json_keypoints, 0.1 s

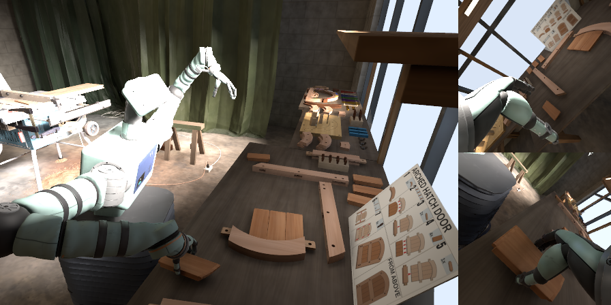R 365 -321 42, 0 0 -100, 26 96 0, 53, tips 13 4 105, 17 69 105, 4 70 105. L 397 389 348, 0 0 -100, -96 29 0, 81, tips 13 10 103, 18 -89 104, 3 -90 105. Base. Camera 529 -847 641, -7 90 -43, 100 9 1
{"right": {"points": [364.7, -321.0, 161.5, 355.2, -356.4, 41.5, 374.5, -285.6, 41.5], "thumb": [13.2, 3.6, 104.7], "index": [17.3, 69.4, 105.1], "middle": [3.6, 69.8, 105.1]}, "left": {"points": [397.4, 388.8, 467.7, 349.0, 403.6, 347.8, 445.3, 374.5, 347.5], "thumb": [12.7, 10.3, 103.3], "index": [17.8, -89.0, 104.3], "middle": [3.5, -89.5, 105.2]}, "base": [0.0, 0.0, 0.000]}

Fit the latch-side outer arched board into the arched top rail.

{"right": {"points": [374.0, -297.1, 191.2, 364.8, -324.9, 71.2, 383.2, -269.2, 71.2], "thumb": [14.8, 34.7, 99.9], "index": [16.8, 50.7, 102.0], "middle": [4.1, 58.5, 103.0]}, "left": {"points": [397.2, 389.2, 467.7, 348.7, 403.7, 347.8, 445.0, 374.6, 347.6]}}
